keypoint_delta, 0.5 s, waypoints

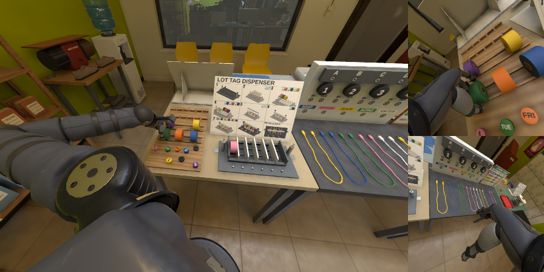R 524 176 70, 0 100 0, 72 0 70, 96, tips 15 -12 123, 21 106 124, 4 106 125, -13 107 122, -28 104 102. L -203 496 506, 0 100 0, -4 0 -100, 31, tips 12 -16 125, 22 -83 126, 6 -40 64, -9 -38 59, -21 -38 54. Base. Head 46 45. Camera 541, 0 71 70, 100 0 0

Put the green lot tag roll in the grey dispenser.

R500500500 L500486500501500514500500486t504480496i495519497m500497504r500498502l500499501 B500500500 E499500
